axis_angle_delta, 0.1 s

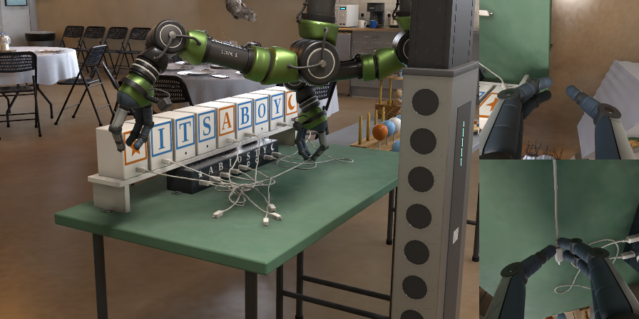R 288 -110 863, 13 -14 -98, 99 -8 14, 5, tips 0 -13 144, 12 6 146, -12 12 146. L 380 590 1022, 26 0 -97, 0 100 -1, 21, tips 0 19 146, 12 -19 146, -12 -19 146. Base. Camera -579 1659 1328, 52 -82 -24, -85 -53 -1

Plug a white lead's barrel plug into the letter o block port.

right position: 1.1 -5.2 0.2; rotation: -0.65 -0.54 0.54 4.8; gripper: 0.0; thumb: 0.0 1.2 -0.5; index: 0.0 -1.0 -0.5; middle: 0.0 -1.0 -0.4
left position: 0.0 0.0 0.0; thumb: 0.0 0.1 0.0; index: 0.0 -0.1 0.0; middle: 0.0 0.0 0.0
base: 0.0 0.0 0.0
